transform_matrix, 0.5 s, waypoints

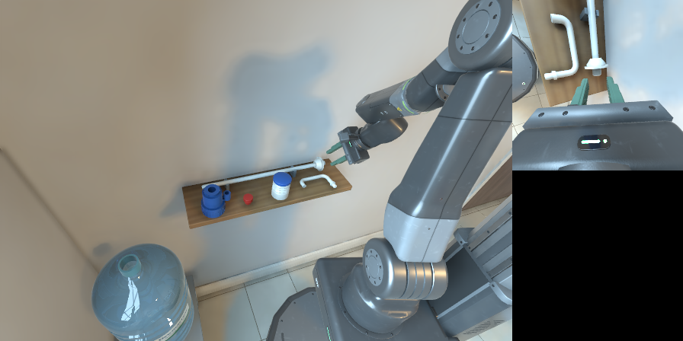R 70 -429 923, 35 -41 -84, 24 -83 50, 33. Base. Camera 402 235 1465, -8 -74 -67, -100 5 6
matrix: 0.905 0.242 0.351 0.070 0.380 -0.830 -0.408 -0.429 0.193 0.503 -0.843 0.923; gripper: 0.033
base: 0.000 0.000 0.000

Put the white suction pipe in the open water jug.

matrix: 0.905 0.241 0.351 0.088 0.380 -0.830 -0.408 -0.447 0.193 0.503 -0.843 0.880
